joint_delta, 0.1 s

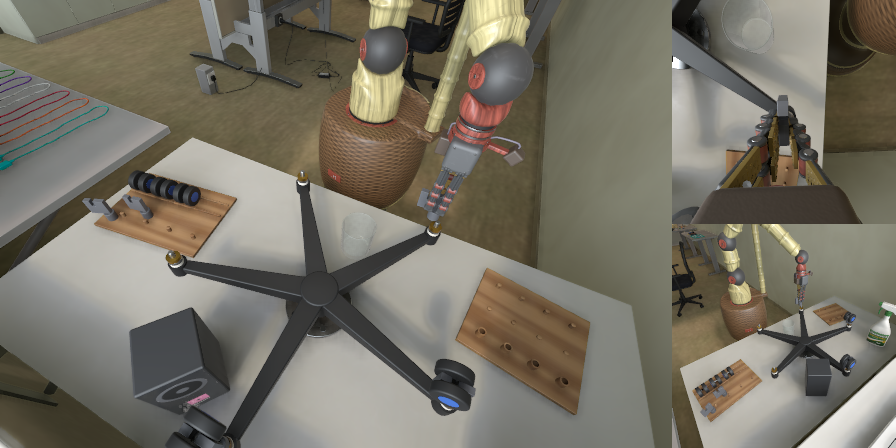R joints -57 -1 31 102 -1 49 128, 296 400 208, 0 -1 -100, -95 -32 0, 11. Torso joints 184. Base. Camera 790 539 679, -48 -41 -78, -70 71 6

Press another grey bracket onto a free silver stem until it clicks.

R497504504499504492501490 B500500500
